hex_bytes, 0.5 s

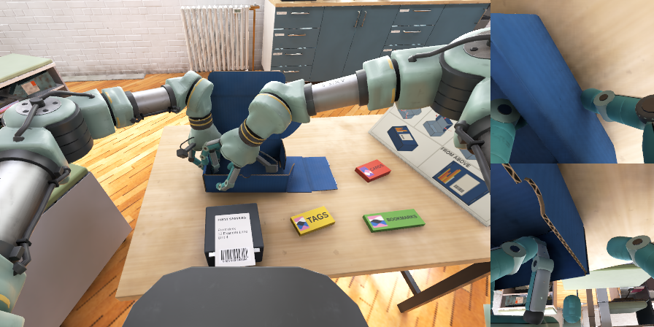R -67 414 395, -51 85 13, -68 -31 -67, 68, tips 0 -42 146, 36 21 146, -36 21 147. L -103 480 468, 7 99 -10, -100 7 -1, 6, tips 0 17 143, 7 -5 141, -6 -5 141. Base. Head 0 44. Camera 1281, 0 70 71, 100 0 0

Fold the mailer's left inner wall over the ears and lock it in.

84A7C48B480C7F98188578008008008008008008008008008057FF7FC800800800FFF8007F380A7FC7F881480C7FF80B800800800800800
